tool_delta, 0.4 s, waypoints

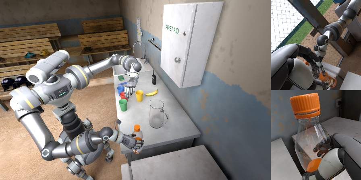R -25 668 439, 52 66 54, 72 0 -70, 48, tips 13 8 105, 18 70 106, 3 67 106, -10 68 103, -23 68 92. L -74 495 648, -8 95 -30, 32 31 89, 45, tips 13 -11 104, 20 -68 105, 5 -68 105, -8 -34 55, -18 -33 50. Camera 820, -4 57 82, 100 7 0

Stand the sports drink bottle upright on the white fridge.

R483591476475500522485t500517499i500499500m501487497r500497500l500500500 L520545482519489475499t501500500i500499500m500500500r500500500l500500500
